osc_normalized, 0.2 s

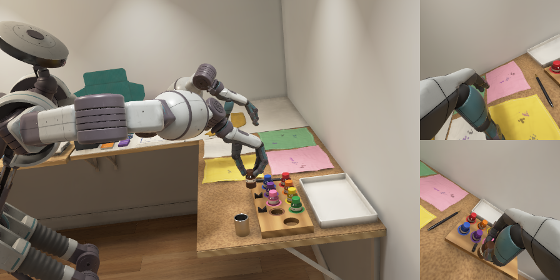R 779 -311 145, 0 1 -100, 98 -22 -1, 18, tips 21 37 154, 30 75 155, 5 75 154. L 854 47 187, 0 0 -100, -100 0 0, 119, tips 22 14 152, 30 -130 154, 6 -130 154. Base. Camera 414 -1594 759, 17 92 -34, 97 -23 -13

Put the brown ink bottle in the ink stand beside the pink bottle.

[0.091, -0.214, -0.005, 0.000, 0.000, 0.000, 0.95, 0.000, 0.000, 0.000, 0.000, 0.000, 0.000, 0.000, 0.000, 0.000, 0.000, 0.000, 0.000, 0.000, 0.000, 0.000, -1.00, 0.000, 0.000, 0.000, 0.000, 0.000, 0.000, 0.000, 0.000, 0.000, 0.000, 0.000, 0.000]
